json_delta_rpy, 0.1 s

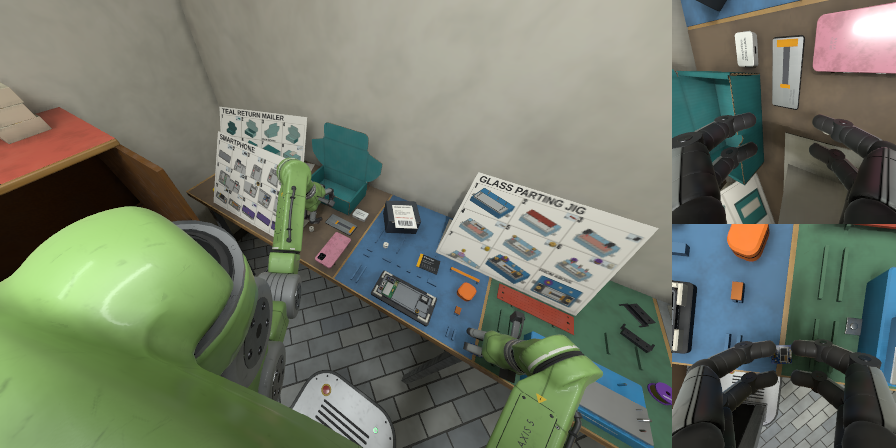R 420 -211 37, 32 5 -95, 15 -99 0, 14, tips 18 -15 131, 18 15 131, -18 15 131, -18 -15 131. L 554 402 99, 44 0 -90, -90 0 -44, 59, tips 18 37 138, 18 -37 138, -18 -38 138, -18 38 138. Base. Camera 97 43 695, 54 35 -76, 54 -84 0

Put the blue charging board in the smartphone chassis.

{"right": {"position": {"x": 1.9, "y": 0.6, "z": -6.3}}}
